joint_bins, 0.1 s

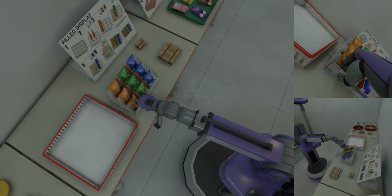R joints -30 95 28 -10 -44 7, 630 325 57, 26 4 -97, 87 42 25, 19, tips 15 31 122, 23 65 123, 6 66 123, -9 31 78, -18 32 70. Torso joints 534. Base. Camera 349 510 1097, 27 -21 -94, -60 -80 1

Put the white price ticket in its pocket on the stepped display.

128 132 128 129 124 127 106 128 125 128 128 131 128 128 131 128 128 128 128 128 128 128 128 128 128 128
